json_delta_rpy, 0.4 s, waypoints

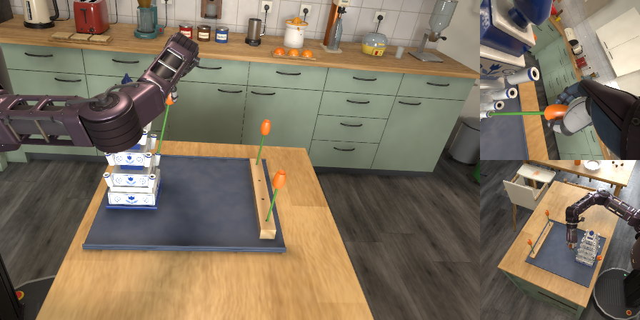R 498 -25 1144, 25 20 -95, -32 94 12, 25, tips 13 21 104, 20 58 105, 6 58 105, -8 35 47, -18 35 43. Base. Camera 294 -925 1534, 37 76 -54, 92 -38 9

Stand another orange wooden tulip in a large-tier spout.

{"arm": {"position": {"x": -3.9, "y": -1.6, "z": -12.6}, "rotation": {"roll": 0.0, "pitch": 0.3, "yaw": 0.0}, "grip": 0.12, "thumb": {"thumb_x": 1.4, "thumb_y": 15.1, "thumb_z": -4.1}, "index": {"index_x": -1.1, "index_y": -8.3, "index_z": -1.7}, "middle": {"middle_x": -0.2, "middle_y": -7.0, "middle_z": -2.1}, "ring": {"ring_x": -0.1, "ring_y": -0.7, "ring_z": 0.5}, "little": {"little_x": 0.3, "little_y": 0.0, "little_z": -0.1}}, "base": {"forward": 0.1, "left": 0.0, "turn_left": 0.0}}
